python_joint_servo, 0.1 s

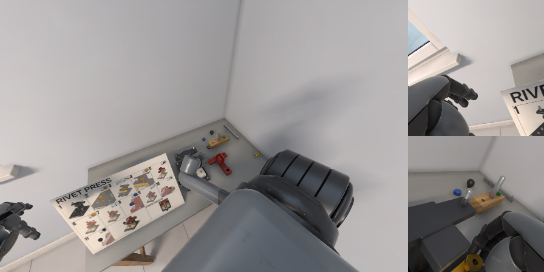R joints -12 12 -17 100 -30 -81 105, 447 -333 843, 19 3 -98, 15 -99 0, 20, tips 15 30 123, 25 67 124, 6 66 124, -13 40 61. L joints 13 51 -23 122 25 -80 53, 558 268 1056, 0 -2 -100, -98 -18 0, 96, tips 17 13 122, 29 -106 123, 6 -107 125, -18 -107 121. Torso joints 792. Base. Head -44 47. Camera 109 -54 1547, 49 -48 -73, -70 -71 0
right.servo_j([-0.208, 0.208, -0.292, 1.737, -0.529, -1.414, 1.829])
right.gripper.move(0.020)
right.move_thumb(0.015, 0.030, 0.123)
right.move_index(0.025, 0.067, 0.124)
right.move_middle(0.006, 0.066, 0.124)
right.move_ring(-0.013, 0.040, 0.061)
left.servo_j([0.235, 0.897, -0.404, 2.125, 0.442, -1.404, 0.932])
left.gripper.move(0.096)
left.move_thumb(0.017, 0.013, 0.122)
left.move_index(0.029, -0.106, 0.123)
left.move_middle(0.006, -0.107, 0.125)
left.move_ring(-0.018, -0.107, 0.121)
torso.move(0.792)
base.move(0.000, 0.000, 0.000)
head.move(-0.774, 0.814)

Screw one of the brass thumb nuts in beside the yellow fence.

right.servo_j([-0.251, 0.276, -0.308, 1.785, -0.475, -1.310, 1.723])
right.move_thumb(0.015, 0.029, 0.123)
right.move_index(0.025, 0.068, 0.124)
right.move_middle(0.006, 0.065, 0.122)
right.move_ring(-0.013, 0.041, 0.061)
left.servo_j([0.234, 0.897, -0.404, 2.129, 0.441, -1.405, 0.934])
